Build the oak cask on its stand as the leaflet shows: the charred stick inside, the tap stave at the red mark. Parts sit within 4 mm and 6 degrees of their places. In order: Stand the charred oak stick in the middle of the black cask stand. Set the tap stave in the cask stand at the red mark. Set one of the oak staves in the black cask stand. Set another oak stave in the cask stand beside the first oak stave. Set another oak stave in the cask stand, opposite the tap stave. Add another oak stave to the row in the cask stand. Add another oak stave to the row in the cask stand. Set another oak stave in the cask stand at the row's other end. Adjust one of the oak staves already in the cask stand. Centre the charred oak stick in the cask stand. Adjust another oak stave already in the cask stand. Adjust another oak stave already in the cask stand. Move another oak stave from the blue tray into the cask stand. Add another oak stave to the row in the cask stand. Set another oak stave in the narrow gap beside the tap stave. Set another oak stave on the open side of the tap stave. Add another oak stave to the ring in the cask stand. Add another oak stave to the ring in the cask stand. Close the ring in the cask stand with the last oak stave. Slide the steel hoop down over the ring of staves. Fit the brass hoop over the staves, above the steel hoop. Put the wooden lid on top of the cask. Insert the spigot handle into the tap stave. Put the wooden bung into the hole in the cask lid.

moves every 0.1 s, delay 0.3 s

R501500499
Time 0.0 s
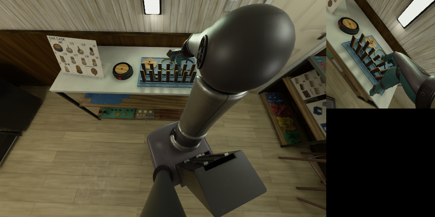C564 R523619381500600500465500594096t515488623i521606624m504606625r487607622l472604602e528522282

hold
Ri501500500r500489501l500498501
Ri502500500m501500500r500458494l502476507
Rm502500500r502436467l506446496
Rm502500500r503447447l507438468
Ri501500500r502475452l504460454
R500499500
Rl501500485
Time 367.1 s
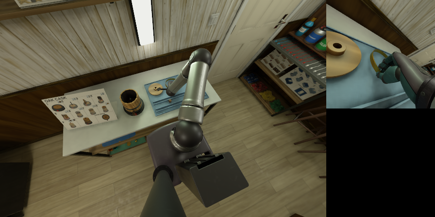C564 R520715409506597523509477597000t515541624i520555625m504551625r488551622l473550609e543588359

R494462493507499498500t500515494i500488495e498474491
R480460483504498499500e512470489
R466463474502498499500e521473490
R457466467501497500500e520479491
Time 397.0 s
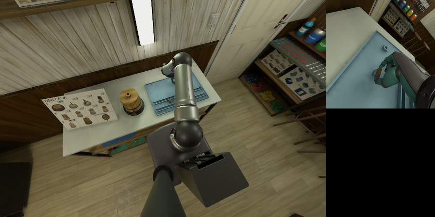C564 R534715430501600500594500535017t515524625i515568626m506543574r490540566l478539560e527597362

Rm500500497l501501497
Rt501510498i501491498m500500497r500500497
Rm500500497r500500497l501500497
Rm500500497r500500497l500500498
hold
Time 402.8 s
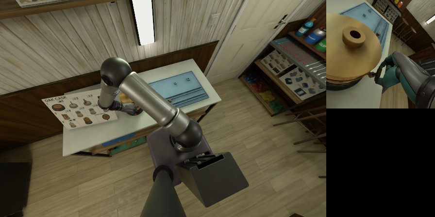C564 R443693339500600500597500524017t515524624i515567626m506545563r490543556l478542551e465568317

R502506500
R501506499
R501506499
R501505499
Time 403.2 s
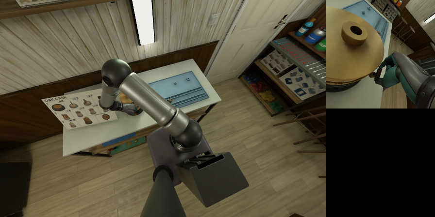C564 R443695339501600498597500522017t515524624i515567626m506545563r490543556l478542551e464570318

R502504500
hold
hold
R501500499
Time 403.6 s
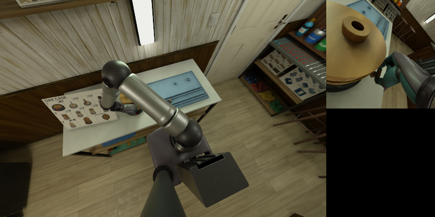C564 R443698338501600498597500522017t515524624i515567626m506545563r490543556l478542551e463572319

hold
hold
hold
hold
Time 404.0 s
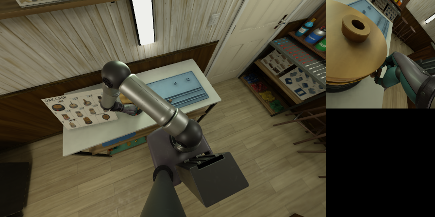C564 R444698339501600498597500522017t515524624i515567626m506545563r490543556l478542551e463572319

hold
R502499500
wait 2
R502502500
R502504500500499499500
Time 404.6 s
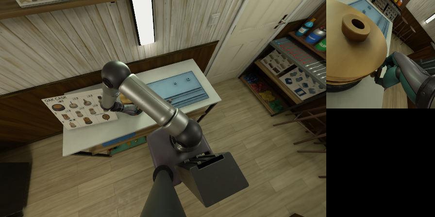C564 R444698338501600498597500522017t515524624i515567626m506545563r490543556l478542551e463572319

R502507500
R502507499e494507497
R502507499500500500500e493506494
R501505499e493504492
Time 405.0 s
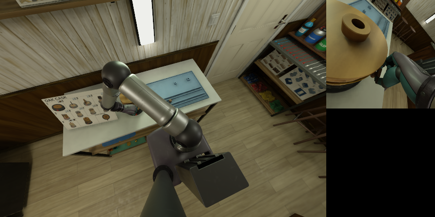C564 R444699339501600498597499523017t515524624i515567626m506545563r490543556l478542551e463573319

R501504499e495503494
hold
hold
hold
